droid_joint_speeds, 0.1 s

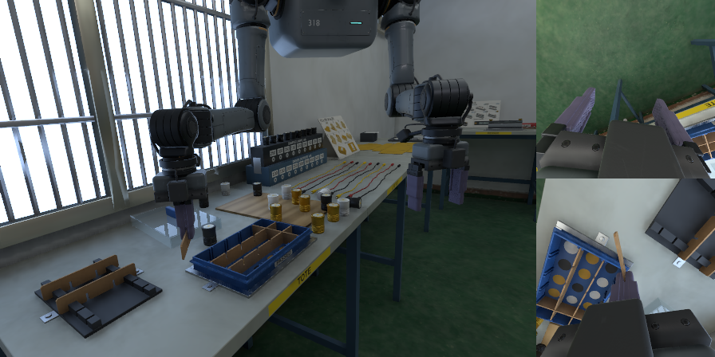R joints 1 1 37 92 -9 -94 -20, 369 -478 97, 0 0 -100, -14 -99 0, 2. L joints 12 -6 -26 81 -1 -95 28, 463 33 121, 0 0 -100, 0 -100 0, 94. Torso joints 627. Base. Camera 950 -444 332, -94 23 -24, 25 97 -6

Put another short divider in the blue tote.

[-0.32, -0.30, -0.20, 0.44, -0.38, -0.06, -0.41, 1.00, 0.00, 0.00, 0.00, -0.01, 0.00, 0.00, 0.00, 0.00, 0.000, 0.000, 0.000, 0.00]
